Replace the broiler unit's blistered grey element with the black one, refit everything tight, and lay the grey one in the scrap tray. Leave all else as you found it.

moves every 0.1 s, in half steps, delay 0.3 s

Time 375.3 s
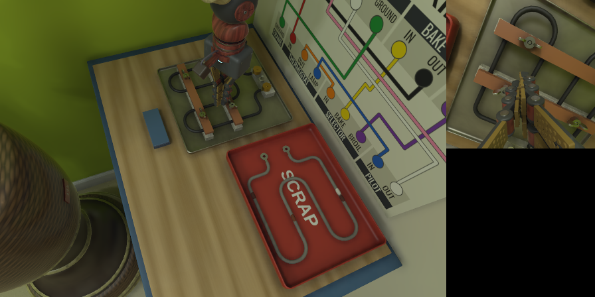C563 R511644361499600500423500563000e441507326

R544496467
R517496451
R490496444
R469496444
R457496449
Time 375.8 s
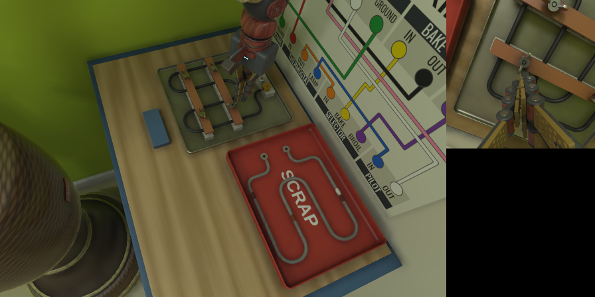C563 R524644361499600500423499563000e447512325

R452496462
R449498476
R452500504
R459500532
R473498552
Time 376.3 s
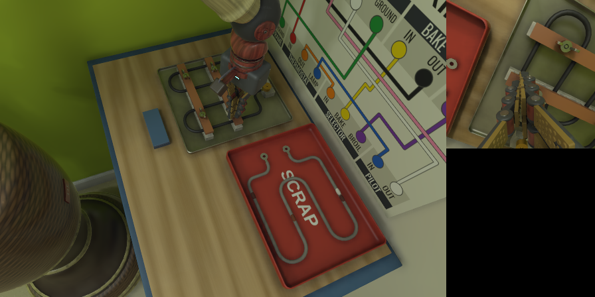C563 R517644348500600501423499563000e442505318

R494496559
R519496555
R535498544
R549496528
R556496509
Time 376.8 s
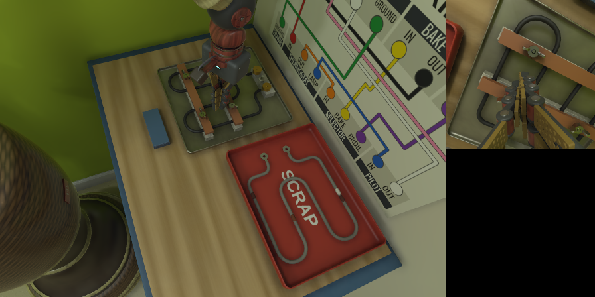C563 R509644357500600500422500563000e438504323

R555496483
R544496465
R517496451
R488496443
R467496444
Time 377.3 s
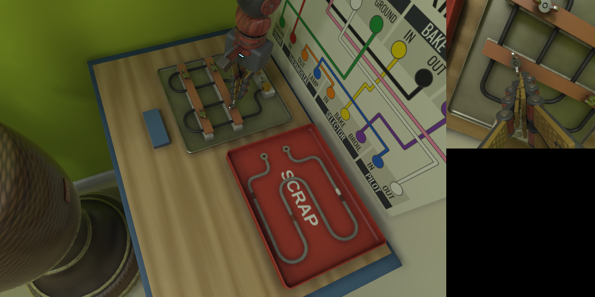C563 R522644363499600500422499563000e446511326

R457496449
R452496462
R452498474
R469486487
R488474498
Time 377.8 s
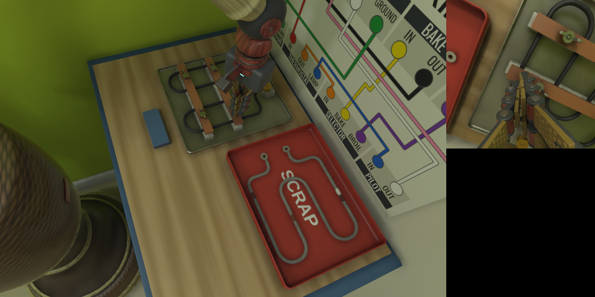C563 R519644350500600501423499563000e444507319

R502470507
R505476517500500500533
R511486536
R516492550
R511498536
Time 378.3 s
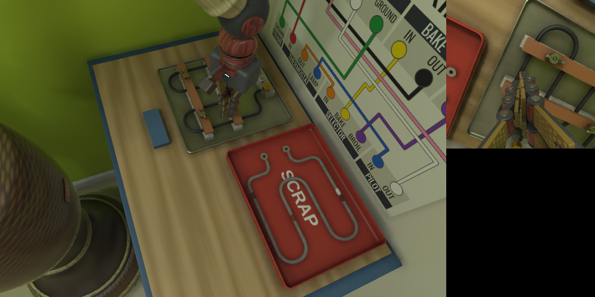C563 R513640348500600500422500563000e439502317

R502498511
hold
hold
R499496497500500500500
hold
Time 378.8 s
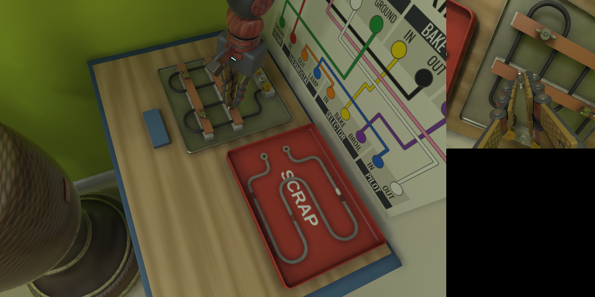C563 R516639356500600500422500563015e440504322

R500500500
R499508497
R497516497
R497522497
R499522497500500500475
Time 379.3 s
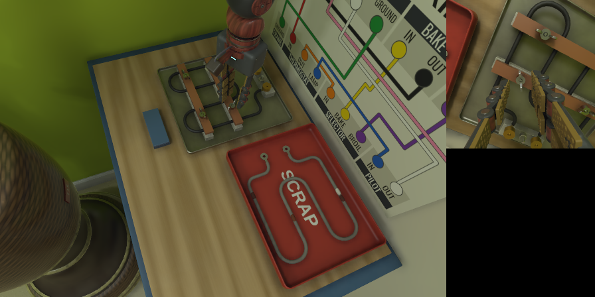C563 R516639356500600500422500563033e440504322

R499514497
R499504497
R499498497
hold
hold
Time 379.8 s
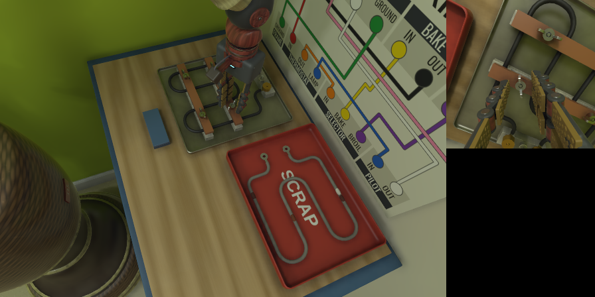C563 R516645356499600500422500563033e442507323

hold
hold
hold
R498498499500540500500
R498498499502582501500
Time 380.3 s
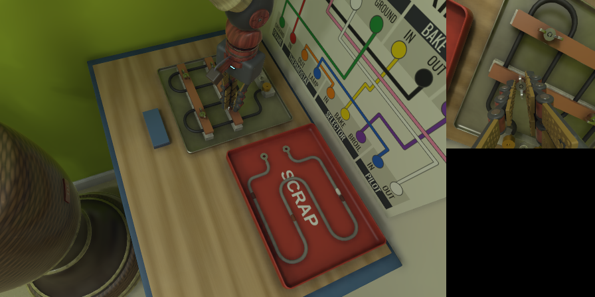C563 R516645356500600500423500563014e442507323

R498498499502598501500
R498496499502600501500
R498496499503600499500
R498496499503600499500
R498496499502600501500
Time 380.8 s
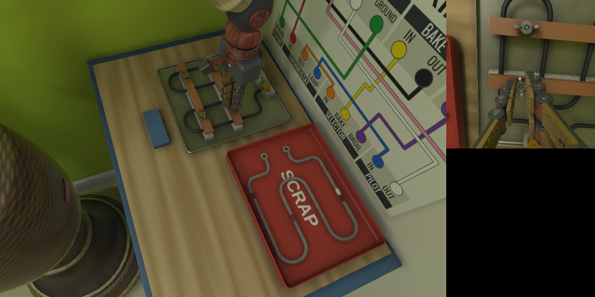C563 R516645356500600500460500592013e443507323

R498496499502600501500
R500496500503600499500
R500496500503598499500
R500496500503584499500
R500496500500570500500
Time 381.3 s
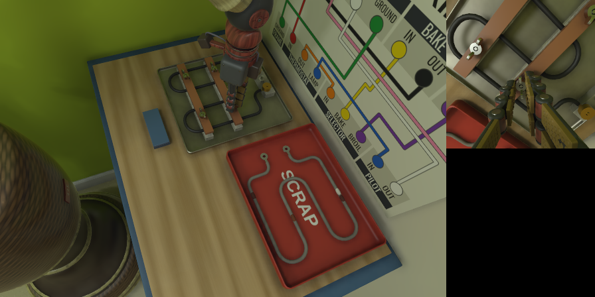C563 R516645356500600500549500587013e442507323

R500496500500564500500
R500496500503562499500
R501496498503562497500
R501496498503560499500
R501496498501548498500
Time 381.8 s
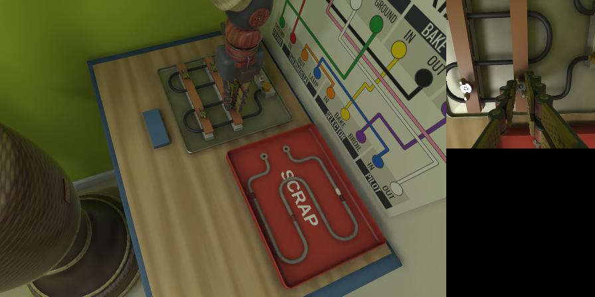C563 R516645356499600499595501532013e443507323

R499496497500490500500
hold
R499496497501490498500
hold
hold
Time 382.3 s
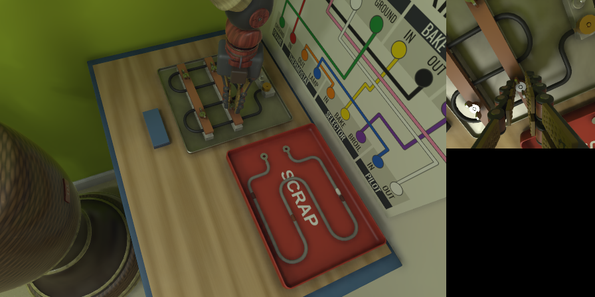C563 R516645356499600500600501500014e443507323

R499496497500500500519
hold
hold
hold
hold
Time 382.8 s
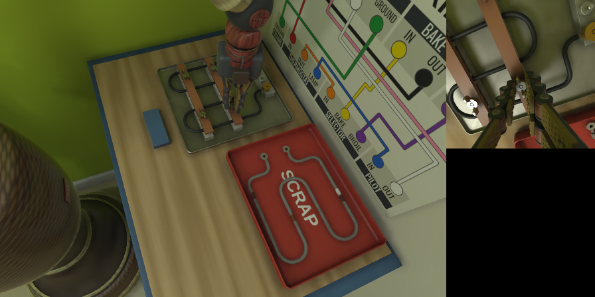C563 R516645356499600500600501504013e443507323

hold
hold
hold
R499494497
R499476497501500498500
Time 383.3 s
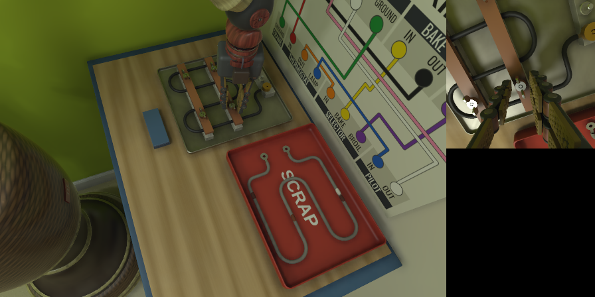C563 R516645356499600500600501504031e443507323

R495456496501498498526
R475452491501494498500
R448466484500490500500
R421482476500484500500
R402492472500482500500
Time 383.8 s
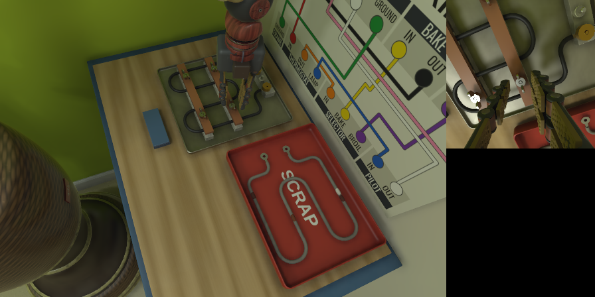C563 R515639356501600500600499505032e440505322

R392496468499482502500
R393498466499482502500
R393502466499482502500
R394508469499482502500
R409522474499482502500
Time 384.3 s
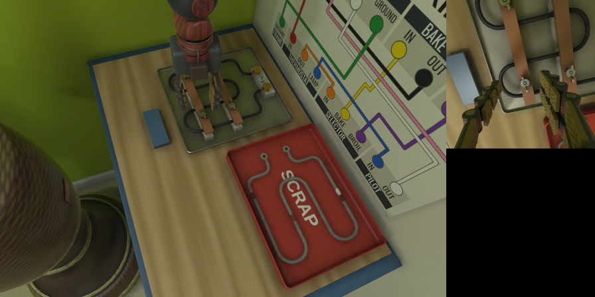C563 R492636349501600500598499520058e425494317

R433534480499484502500
R464536487499490502500
R486530493499494502500
R497516497
R499504497
